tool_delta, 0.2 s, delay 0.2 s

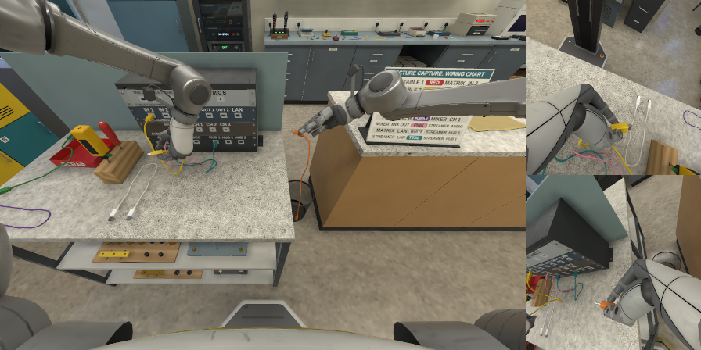R 123 327 481, -85 43 -31, 0 59 81, 2, tips 16 35 135, 18 58 135, 7 48 68, -11 47 60. L -318 359 414, -81 54 22, -30 -72 63, 0, tips 16 -37 134, 18 -59 135, 7 -48 67, -11 -47 60. Base. Head 0 48. Camera 1410, 0 75 67, 100 0 0

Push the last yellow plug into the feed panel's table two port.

R500500500500500500498t506516495i503484493m500500500r500501500 L504547510458451515501t504470487i505530484m500500500r500500500 B500500500 E500499
